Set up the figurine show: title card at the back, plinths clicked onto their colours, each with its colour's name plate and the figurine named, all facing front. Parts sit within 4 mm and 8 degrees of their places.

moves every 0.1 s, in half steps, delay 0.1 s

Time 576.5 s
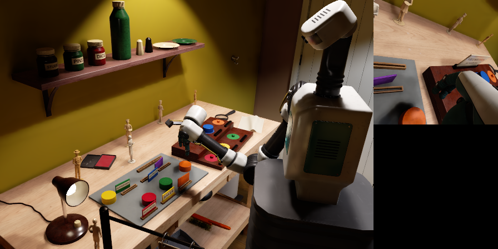C524 R503675560500600500475500597067t515506624i524588625m506588625r490540566l478540559e574666510

R504590498
R502578497
R502552497
R502530497
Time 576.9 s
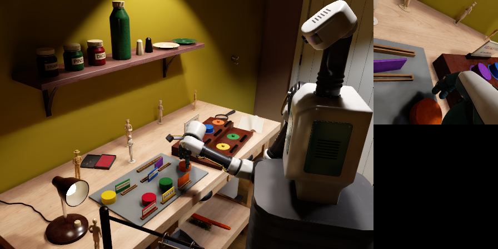C524 R504691560501600500475500597067t515506624i524588625m506588625r490540566l478540559e581669508

R501512498
hold
hold
hold
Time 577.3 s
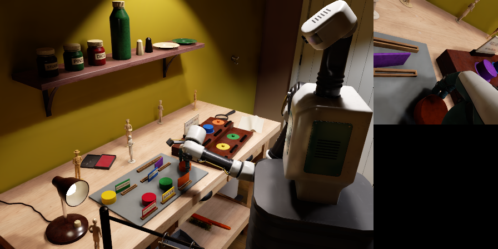C524 R504693560500600500475500597067t515506624i524588625m506588625r490540566l478540559e581669508

Rt500506500i500495500m500495500
R500496497
Ri500495500m500495500
Rt500505500i500495500m501495500
Rt500504500i500495500m501495500
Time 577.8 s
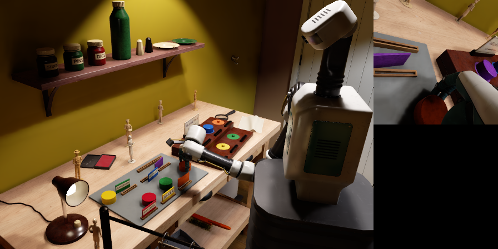C524 R504693560500600500475500597055t515512624i524582625m506582625r490540566l478540559e581669508

Rt500504500i500495500m500495500
Rt500501500i500499500m499500500
Rt501512499i499495499m500495499r500500499l501500499
Rt502525496i499489499m500490498r500500497l500500497
Rt502532492i499485497m500485496l501500497
Rt502531493r500500497
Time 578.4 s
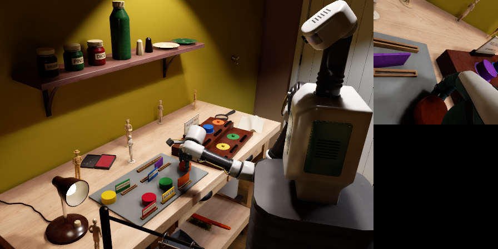C524 R504693560500600500475500597049t515515624i524579625m506579625r490540564l479540557e581669508

Rt502532492i498482497m500483496r500500497l501501498
Rl500500498
Rr500500497l500500498
Ri498483497r500500497l500500498
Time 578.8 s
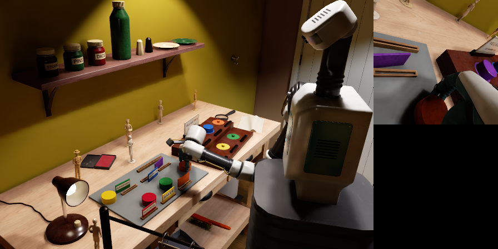C524 R504693560500600500475500597048t515515624i524578625m507579625r490540561l479540555e581669508

hold
R501494498r500501498l500501498
R501486498
R501470498
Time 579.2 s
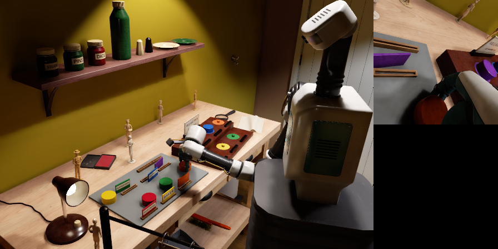C524 R504692560500600500475500597048t515515624i524578625m507579625r490540558l479541552e581669508

R500444500499502502500r500501499l500501499
R503422505499504502500
R515416532500506500500
R529422563501506498500t503533492r499501499
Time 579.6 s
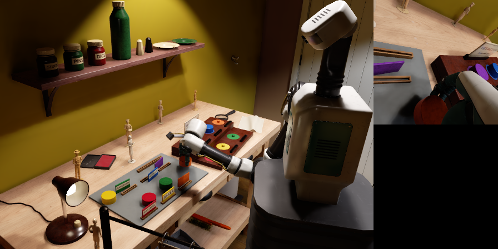C524 R504682561499600500477500597048t515515624i524578625m507579625r490541557l478542551e578667512

R542442592500508500500
R546460603500508500500
R550474608500506500500
R550478608501506498500
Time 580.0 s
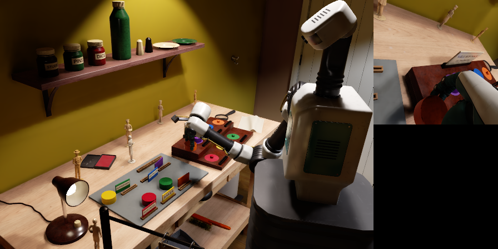C524 R512672579500600500481500598048t515515625i524578625m507579625r490542556l478542551e585662536

R550480608502506501500
R548480607502508501500
R550480608500508500500
R548482607500506500500
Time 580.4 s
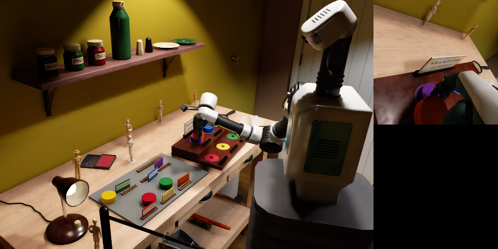C524 R521669601500600500486500599048t515515625i524578625m507579625r490542556l478542551e600647558

R550482608500506500500
R549480610502506501500
R549478610502508501500
R547480608503508500500
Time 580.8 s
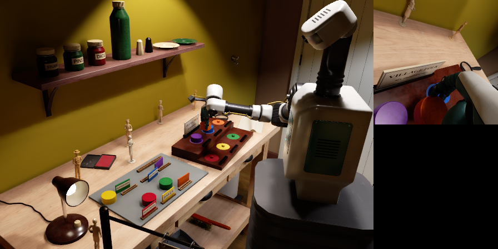C524 R531667622500600500490500599048t515515625i524578625m507579625r490542556l478542551e612625573

R547480608501508498500t504533491r500501499
R548482607500506500500
R549480610502506501500
R550480608502506501500
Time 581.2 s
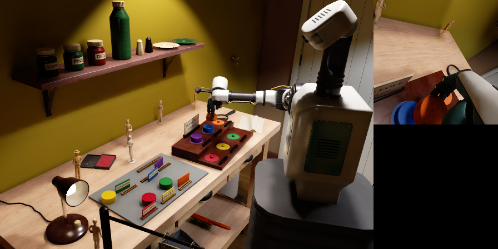C524 R540664643500600499494501600048t516515624i524578625m507579625r490543556l478542551e612616577

R546484597503506500500
R540486582501506498500
R530490559501504498500
R519492538
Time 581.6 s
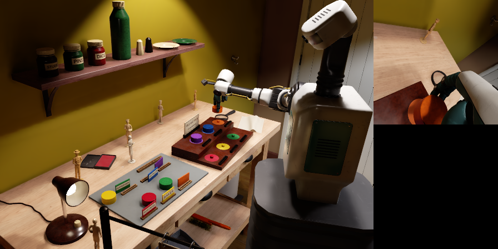C524 R548661662500600500499500600048t516515624i524578625m507579625r490543556l478542551e602620576

R510496516
hold
R501496496
hold
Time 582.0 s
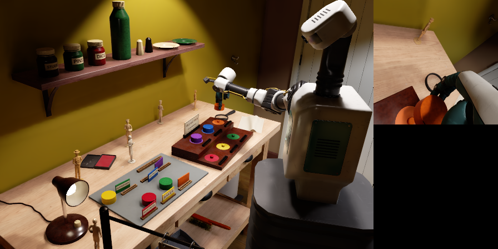C524 R550661666500600500499500600048t516515624i524578625m507579625r490543556l478542551e599621576

hold
R501496496500502500500
hold
hold
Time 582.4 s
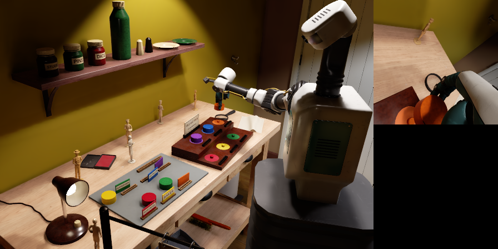C524 R550661666500600500499500600048t516515624i524578625m507579625r490543556l478542551e599621575

hold
R502494494
R502496494
R502508494
R502522494501500498500
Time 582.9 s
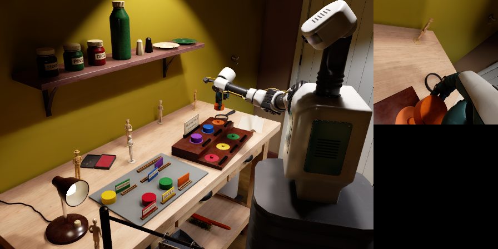C524 R550661666500600500500500600048t516515624i524578625m507579625r490543556l478542551e599621575

R502544494
R502556494502498497500
R501558493501498496500
R501548493
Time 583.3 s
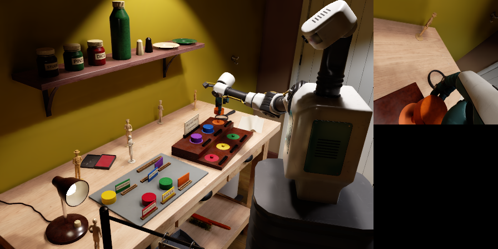C524 R550671666501600501499499600048t516515624i524578625m507579625r490543556l478542551e596626573

R501532496501500498500t502532491
R502518497
hold
R502498494
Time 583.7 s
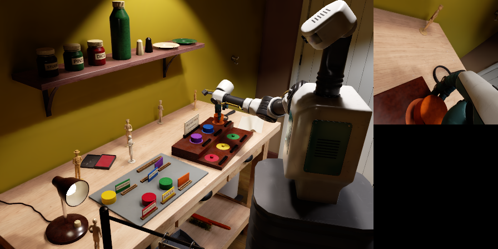C524 R550677666503600501499499600048t516515624i524578625m507579625r490543556l478542551e594628572

hold
hold
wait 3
R502494494
hold
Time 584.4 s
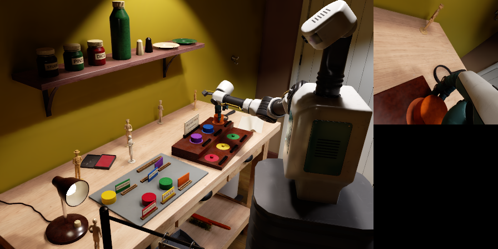C524 R550677666503600501499499600048t516515624i524578625m507579625r490543556l478542551e594628572

hold
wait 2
R502500497
R501502498
R502506497
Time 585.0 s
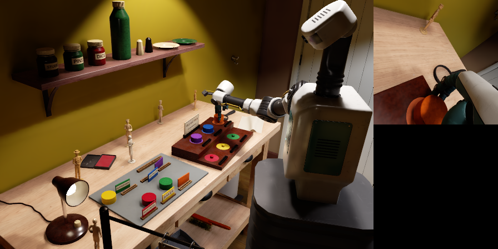C524 R550678666503600501499499600048t516515624i524578625m507579625r490543556l478542551e594628571

R501506496
R502508494
R501508496
R501508496
